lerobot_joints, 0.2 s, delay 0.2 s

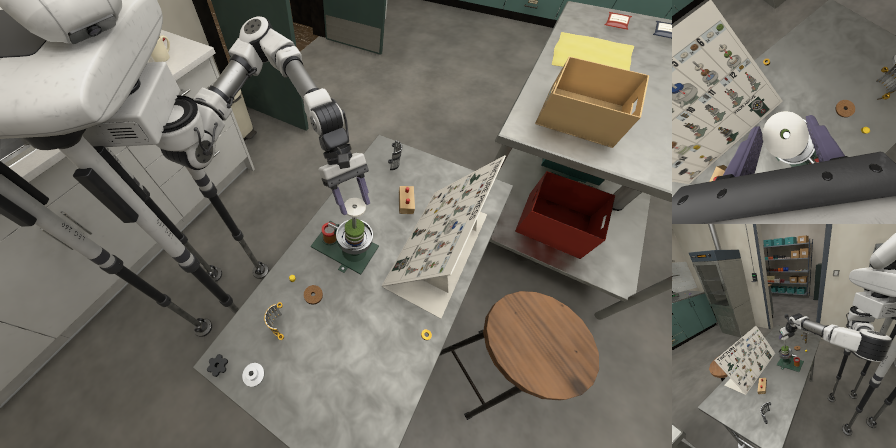R joints -63 108 85 127 73 45 -1, 672 -146 264, 27 -55 -79, -90 -44 0, 57. Torso joints 678. Base. Camera 646 -635 928, -3 54 -84, 100 -2 -5
{"j1.pos": -62.5, "j2.pos": 108.2, "j3.pos": 84.8, "j4.pos": 127.5, "j5.pos": 72.9, "j6.pos": 45.1, "j7.pos": -1.1, "grip.pos": 52, "t1.pos": 678.3, "forward.pos": 0.0, "left.pos": 0.0, "turn_left.pos": 0.0}

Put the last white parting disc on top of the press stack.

{"j1.pos": -61.7, "j2.pos": 106.9, "j3.pos": 89.9, "j4.pos": 128.5, "j5.pos": 77.9, "j6.pos": 41.8, "j7.pos": -2.6, "grip.pos": 43, "t1.pos": 678.3, "forward.pos": 0.1, "left.pos": 0.2, "turn_left.pos": 0.0}
